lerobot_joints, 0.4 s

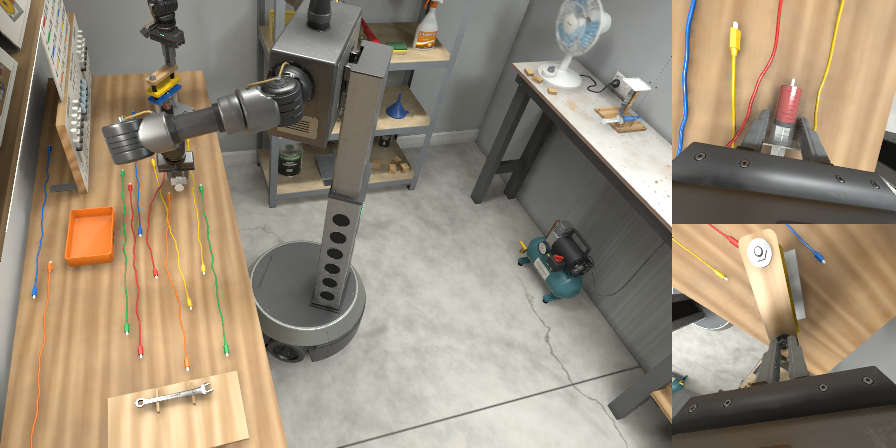R joints 109 15 -126 77 -63 24 72, 616 -200 1065, 0 0 -100, 98 -18 0, 12. L joints 79 34 -118 113 -40 -24 -86, 444 156 867, 16 -30 -94, -89 -46 0, 40. Torso joints 839. Base. Camera -222 1304 2050, 7 -68 -73, -97 -22 12
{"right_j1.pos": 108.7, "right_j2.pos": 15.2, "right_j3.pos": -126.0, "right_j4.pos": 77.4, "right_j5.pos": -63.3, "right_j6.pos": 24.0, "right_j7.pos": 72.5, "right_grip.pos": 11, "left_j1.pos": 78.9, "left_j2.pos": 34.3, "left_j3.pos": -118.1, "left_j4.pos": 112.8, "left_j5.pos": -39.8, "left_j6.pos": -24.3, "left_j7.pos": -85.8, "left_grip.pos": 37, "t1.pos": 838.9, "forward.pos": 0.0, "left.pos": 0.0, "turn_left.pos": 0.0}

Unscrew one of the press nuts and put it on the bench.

{"right_j1.pos": 109.9, "right_j2.pos": 14.7, "right_j3.pos": -128.3, "right_j4.pos": 78.7, "right_j5.pos": -60.8, "right_j6.pos": 24.8, "right_j7.pos": 18.2, "right_grip.pos": 6, "left_j1.pos": 78.9, "left_j2.pos": 34.4, "left_j3.pos": -118.1, "left_j4.pos": 112.8, "left_j5.pos": -39.7, "left_j6.pos": -24.3, "left_j7.pos": -85.9, "left_grip.pos": 37, "t1.pos": 839.0, "forward.pos": 0.1, "left.pos": 0.0, "turn_left.pos": 0.0}
